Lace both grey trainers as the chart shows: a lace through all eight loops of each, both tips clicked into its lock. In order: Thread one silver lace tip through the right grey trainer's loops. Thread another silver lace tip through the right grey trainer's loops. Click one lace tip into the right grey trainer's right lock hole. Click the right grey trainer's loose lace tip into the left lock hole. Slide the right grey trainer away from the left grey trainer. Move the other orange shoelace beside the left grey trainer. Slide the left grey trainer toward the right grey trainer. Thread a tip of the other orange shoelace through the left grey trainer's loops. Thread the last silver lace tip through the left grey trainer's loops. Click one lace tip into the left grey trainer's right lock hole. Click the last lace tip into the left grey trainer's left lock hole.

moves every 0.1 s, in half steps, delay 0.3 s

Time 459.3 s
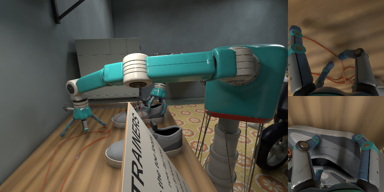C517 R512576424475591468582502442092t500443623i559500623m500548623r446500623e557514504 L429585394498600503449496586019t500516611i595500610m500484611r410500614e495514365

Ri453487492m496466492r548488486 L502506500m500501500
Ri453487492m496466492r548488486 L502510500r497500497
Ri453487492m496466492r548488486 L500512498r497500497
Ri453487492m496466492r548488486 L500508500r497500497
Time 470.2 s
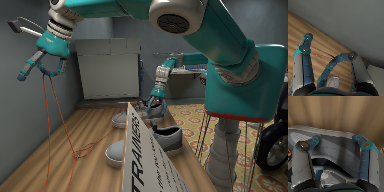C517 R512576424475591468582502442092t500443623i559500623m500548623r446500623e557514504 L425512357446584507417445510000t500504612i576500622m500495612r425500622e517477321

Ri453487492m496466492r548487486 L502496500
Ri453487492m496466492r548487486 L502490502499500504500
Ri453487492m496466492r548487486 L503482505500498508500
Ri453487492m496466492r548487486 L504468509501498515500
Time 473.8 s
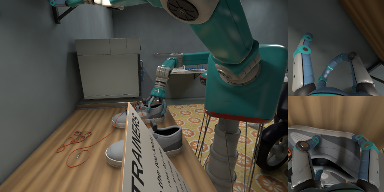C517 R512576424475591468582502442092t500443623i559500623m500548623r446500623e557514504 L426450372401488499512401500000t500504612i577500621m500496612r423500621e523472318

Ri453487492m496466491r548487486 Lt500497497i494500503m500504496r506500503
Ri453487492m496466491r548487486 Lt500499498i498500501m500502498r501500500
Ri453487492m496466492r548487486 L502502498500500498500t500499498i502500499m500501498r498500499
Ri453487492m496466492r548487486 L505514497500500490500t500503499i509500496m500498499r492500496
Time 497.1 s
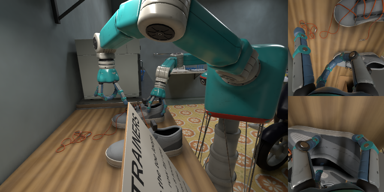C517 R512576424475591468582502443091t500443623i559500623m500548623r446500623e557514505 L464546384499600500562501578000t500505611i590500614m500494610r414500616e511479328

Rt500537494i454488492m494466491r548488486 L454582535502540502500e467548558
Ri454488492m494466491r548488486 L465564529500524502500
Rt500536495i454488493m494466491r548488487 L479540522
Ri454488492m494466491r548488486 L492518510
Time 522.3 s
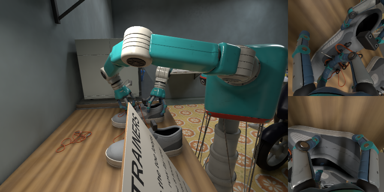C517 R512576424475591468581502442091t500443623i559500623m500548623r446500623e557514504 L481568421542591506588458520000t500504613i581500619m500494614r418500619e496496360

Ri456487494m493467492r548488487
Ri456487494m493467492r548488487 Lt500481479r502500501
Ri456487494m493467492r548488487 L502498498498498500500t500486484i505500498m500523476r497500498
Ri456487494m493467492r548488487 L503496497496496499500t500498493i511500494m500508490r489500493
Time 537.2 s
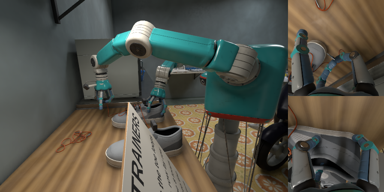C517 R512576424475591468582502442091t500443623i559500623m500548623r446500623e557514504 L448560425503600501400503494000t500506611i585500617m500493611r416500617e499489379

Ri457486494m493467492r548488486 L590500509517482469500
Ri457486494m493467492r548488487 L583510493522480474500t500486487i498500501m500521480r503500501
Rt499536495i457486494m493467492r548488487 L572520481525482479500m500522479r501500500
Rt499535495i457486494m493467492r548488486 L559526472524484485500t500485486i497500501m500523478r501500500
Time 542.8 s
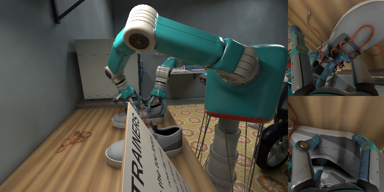C517 R512576424475591468582502443091t500443623i559500623m500548623r446500623e557514505 L487566419540591513412542479000t500505613i595500610m500493613r404500608e500483359

Ri458486494m492467492r548488486 Lt500482483i498500502m500524476r504500503
Ri458486494m492467492r548488486 Lt500479478i496500503m500528468r505500504
Ri458486494m492467492r548488487 Li495500504r505500504
Ri458486494m492467492r548488486 L502498498i495500504r505500504
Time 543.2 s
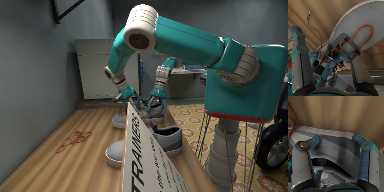C517 R512576424475591468582502443091t500443623i559500623m500548623r446500623e557514505 L487566419540591513412542479000t500504613i593500611m500494614r405500610e500483359

Ri458486494m492467492r548488486 L503496497i495500504r505500504
Ri458486494m492467492r548488486 L504496493r506500504
Ri458486494m492467492r548488486 L504496491r506500504
Ri458486494m492467492r548488486 L503494488r506500504
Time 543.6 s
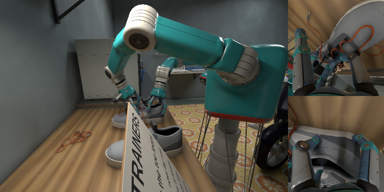C517 R512576424475591468582502443091t500443623i559500623m500548623r446500623e557514505 L487566419540591513412542479000t500504613i588500615m500494613r411500614e500483359

Ri458486494m492467492r548488486 L503494488r506500503
Ri458486494m492467492r548488486 L504496491
Ri458486494m492467492r548488486
Ri458486494m492467492r548488486 Lr504500502
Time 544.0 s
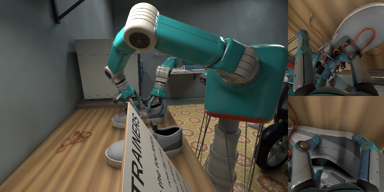C517 R512576424475591468582502443091t500443623i559500623m500548623r446500623e557514505 L487566417540591513412542479000t500504613i585500617m500494613r417500619e500483357

Ri458486494m492467492r548488486
Ri458486494m492467492r548488486
Ri458486494m492467492r548488486
Ri458486494m492467492r548488486
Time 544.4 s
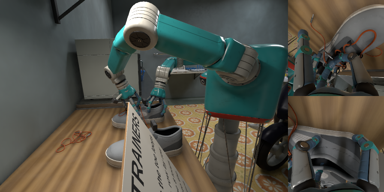C517 R512576424475591468582502443091t500443623i559500623m500548623r446500623e557514504 L488566416540591513412542479000t500504613i585500617m500494613r423500621e500482356

Ri458486494m492467492r548488486 Lt500480479m500528469
Ri458486494m492467492r548488486 L502498500502502500500t500484483i502500499m500523475r496500498
Ri458486494m492467492r548488486 L502496502504504501500t500496492i505500496m500510489r488500493
Ri458486494m492467492r548488486 L498488502500504500500t500507497i509500492m500496497r486500492
Ri458486494m492467492r548488486 L492480498494502501500t500509498i509500493m500493498r486500491
Ri458486494m492467492r548488486 L497482485500500510500t500509499i509500493m500492499r489500492
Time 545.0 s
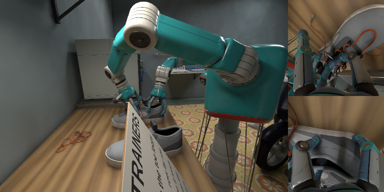C517 R512576424475591468582502443091t500443623i559500623m500548623r446500623e557514504 L488566416540590513412542480000t500504613i586500617m500494613r423500621e500482356

Ri458486494m492467492r548488486 L510492465514498521500t500505501r493500494
Ri458486494m492467492r548488486 L515506468520498521500t500501501m500498501
Ri458486494m492467492r548488486 L512516490518500512500
Ri458486494m492467493r548488487 L507514504509500506500t500499500r498500498
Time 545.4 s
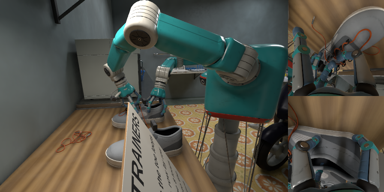C517 R512576424475591468582502443091t500443623i559500623m500548623r446500623e557514505 L486563415538592512410540481010t500512611i593500612m500489610r407500612e501481355

Ri458486494m492467492r548488486 L502504502503500503500
Rt499535495i458486494m492467492r548488487 L502498500r497500497
Rt499536494i458486494m492467492r548488486
Ri458486494m492467492r548488486
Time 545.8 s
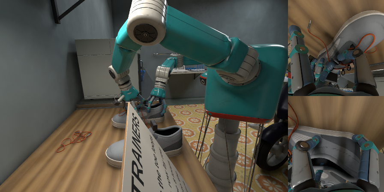C517 R512576424475591468582502443091t500443623i559500623m500548623r446500623e557514505 L488566412528593523407532484013t500513611i595500610m500487611r406500610e504479345

Ri458486494m492467492r548488486
Ri458486494m492467492r548488486
Ri458486494m492467492r548488486
Ri458486494m492467492r548488486 L503496503t500498500m500503500r498500498
Ri458486494m492467492r548488486 Lt500495500m500505500
Rt499535495i458486494m492467492r548488487 Lm500505500
Ri458486494m492467492r548488487 Lt500495500m500506500
Ri458486494m492467492r548488486 Lt500495500m500506500
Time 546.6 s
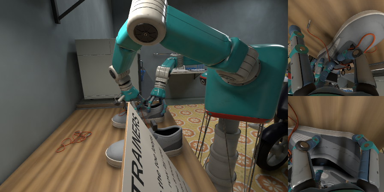C517 R512576424475591468582502442091t500443623i559500623m500548623r446500623e557514505 L489566412528593523407532484011t500512611i595500610m500488612r406500610e504479345

Rt499536494i458486494m492467492r548488486 Lt500495500m500500499
Ri458486494m492467492r548488486 Lt500497498m500505497
Ri458486494m492467492r548488486 Lt500491492i499500501m500516488r500500499
Rt499535495i458486494m492467492r548488487 Lt500488488i497500503m500521482r502500502
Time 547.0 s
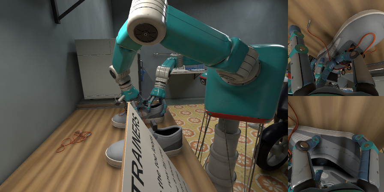C517 R512576424475591468582502442091t500443623i559500623m500548623r446500623e557514505 L489566412528593523407532484001t500507612i595500610m500492613r406500611e504479345

Ri458486494m492467492r548488487 Lt500490492i496500504m500517486r503500502
Rt499536494i458486494m492467492r548488486 Lt500489491i496500503m500517485r502500502
Ri458486494m492467492r548488486 Li497500503m500518485
Ri458486494m492467492r548488486 Lt500489490i498500501m500519484r504500502
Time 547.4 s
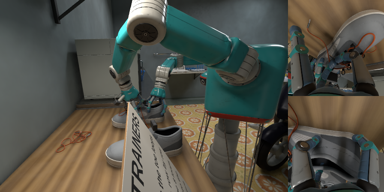C517 R512576424475591468582502442091t500443623i559500623m500548623r446500623e557514505 L489566412528593523407532484000t500506611i593500612m500493612r409500613e504479345

Rt499535495i458486494m492467492r548488487 Lt500488490m500519483r503500502
Ri458486494m492467492r548488487 Lt500488489i498500501m500520482r503500502
Ri458486494m492467492r548488486 Lt500487488i495500503m500521481r505500503
Rt499536494i458486494m492467492r548488486 L502498498
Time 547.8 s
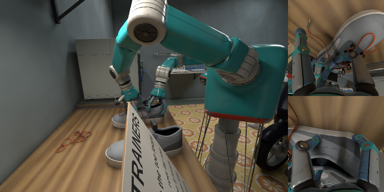C517 R512576424475591468582502442091t500443623i559500623m500548623r446500623e557514505 L489566412528593523407532484000t500506611i588500615m500494612r413500616e504479345

Ri458486494m492467492r548488486 L504500491t500486488i494500503m500522480
Ri458486494m492467492r548488486 L505498485t500486487i495500503m500522479r504500502
Ri458486494m492467492r548488486 L506494481t500487488i495500503m500520481r505500503
Rt499535495i458486494m492467492r548488487 L504488480498500500500t500491492i495500503m500515487r506500503
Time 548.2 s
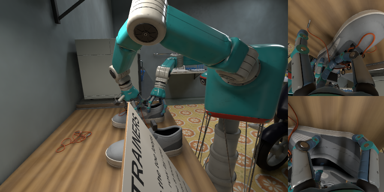C517 R512576424475591468582502443091t500443623i559500623m500548623r446500623e557514505 L489566412528593524407532484000t500506611i583500618m500494612r417500618e504479345

Ri458486494m492467492r548488486 L504478470492502498500t500491493i495500502m500514489
Rt499536494i458486494m492467492r548488486 L504468460485508501500
Ri458486494m492467492r548488486 L499458449474518509500r502500501e515480489
Ri458486494m492467492r548488486 L494450441464526515500t500490491m500515487e515474497
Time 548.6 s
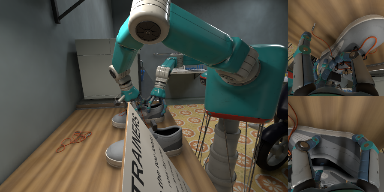C517 R512576424475591468582502443091t500443623i559500623m500548623r446500623e557514505 L490564407529594521407532484000t500506611i577500621m500494612r423500621e506478341

Rt499535495i458486494m492467492r548488487 L486442440457534521500e514472503
Ri458486494m492467492r548488487 L477436444455540529500t500489490m500518484e514466509
Rt499536494i458486494m492467492r548488486 L467426452459546536500t500487488m500520481
Ri458486494m492467492r548488486 L460414457463550541500t500486487m500522479
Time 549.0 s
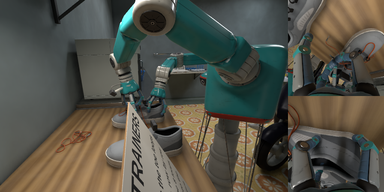C517 R512576424475591468582502443091t500443623i559500623m500548623r446500623e557514505 L489556396522597498403522492000t500506611i575500622m500494612r424500622e508474340

Ri458486494m492467492r548488486 L457412460465550540500m500521481
Ri458486494m492467492r548488486 L455412462469548538500m500522479e525480479
Ri458486494m492467492r548488486 L454410466475542531500t500484485m500524476e524490466
Ri458486494m492467492r548488486 L454408466480536524500t500486486m500522478e526490465
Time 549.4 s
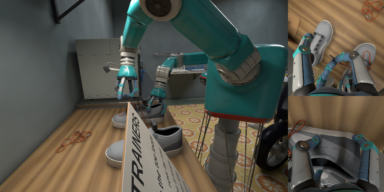C517 R512576424475591468582502443091t500443623i559500623m500548623r446500623e557514505 L479538384484593466404494528000t500506611i575500622m500494612r425500622e514464340

Rt499535495i458486494m492467492r548488487 L454406468486528519500t500487487i499500501m500521480r501500500
Ri458486494m492467492r548488487 L455408470489524514500t500490492i498500501m500516487r502500501
Rt500536494i458486494m492467492r548488486 L455408470490522510500t500491493m500514489r501500500
Ri458486494m492467492r548488486 L459416473492526507500i499500500
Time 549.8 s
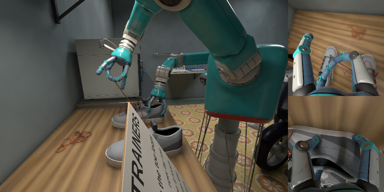C517 R512576424475591468582502443091t500443623i559500623m500548623r446500623e557514505 L468518377457581461418482554000t500506611i575500622m500494612r425500622e520462332

Ri458486494m492467492r548488486 L473450484493538496500t500491492i501500500r499500500
Ri458486494m492467492r548488486 L491494496492552482500
Ri458486494m492467492r548488486 L512542513493570466500e509522467
Ri458486494m492467492r548488486 L527580526494584454500e502528470
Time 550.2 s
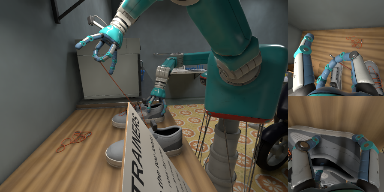C517 R512576424475591468582502443091t500443623i559500623m500548623r446500623e557514505 L459503371446577467432484572000t500506612i574500622m500494612r426500622e524462326

Ri458486494m492467492r548488486 L534600534493594447500e492530482
Ri458486494m492467492r548488486 L535606536492596443500t500489491m500516486
Rt499535495i458486494m492467493r548488487 L533602536491594445500t500488489m500519483r500500499
Ri458486494m492467492r548488486 L525598536492590449500t500486487m500521480
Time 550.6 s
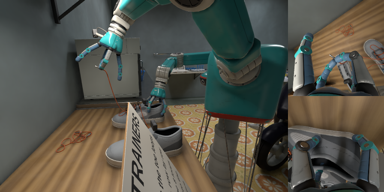C517 R512576424475591468582502443091t500443623i559500623m500548623r446500623e557514505 L463515376457589488473500596000t500506612i575500622m500494612r425500622e525466322

Rt499536494i458486494m492467492r548488486 L505596536492584459500t500487488m500520482
Ri458486494m492467492r548488486 L480590537496578472500t500489491i499500500m500516486r500500501
Ri458486494m492467492r548488486 L456580535497568485500t500488489m500519483r500500501e447532566
Ri458486494m492467492r548488486 L439574534499562496500t500489490m500517485e451536567
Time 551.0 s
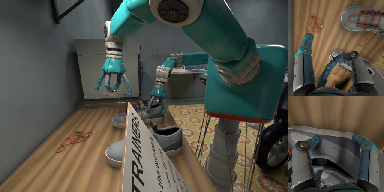C517 R512576424475591468582502443091t500443623i559500623m500548623r446500623e557514505 L469540385493600500548503588000t500506612i575500622m500494612r425500622e515473328

Rt499535495i458486494m492467492r548488486 L433572535500558500500t500490491m500515487r501500500
Rt499536494i458486494m492467492r548488486 L433574535500554500500t500488489i501500500m500518484r499500499
Ri458486494m492467492r548488486 L441572534500542502500t500487488m500520482r499500499
Ri458486494m492467492r548488486 L454566535500528502500t500485486m500522479
